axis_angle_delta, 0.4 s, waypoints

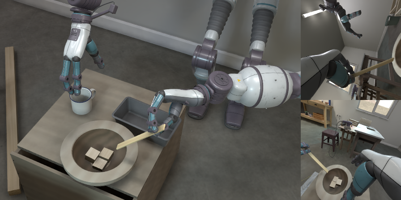R 682 -409 686, 5 25 -97, 98 -18 1, 119, tips 21 -14 152, 30 130 153, 6 130 154. L 778 -149 648, 91 -16 -38, -12 79 -61, 0, tips 22 -48 153, 30 -67 154, 5 -67 154. Camera 1464 14 1483, -68 -18 -71, -31 95 5

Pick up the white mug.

right position: -4.8 -12.9 -7.2; rotation: 0.02 -0.18 -0.98 22.6; thumb: 0.0 0.0 0.0; index: 0.0 0.0 0.0; middle: 0.0 0.0 0.0
left position: 0.0 0.0 0.0; thumb: 0.3 -2.1 -0.8; index: -0.1 1.2 -0.5; middle: 0.1 0.8 -0.4
